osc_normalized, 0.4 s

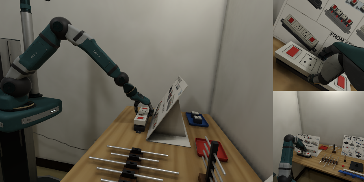R 607 292 816, -3 26 -97, 99 11 -1, 52, tips 15 14 125, 21 80 125, 4 81 125. Base. Camera 801 -493 1115, -29 94 -21, 95 30 5

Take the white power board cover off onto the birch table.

[-0.043, -0.016, 0.212, 0.000, 0.000, 0.000, 0.23, 0.000, 0.000, 0.000, 0.000, 0.000, 0.000, 0.000, 0.000, 0.000, 0.000, 0.000, 0.000]
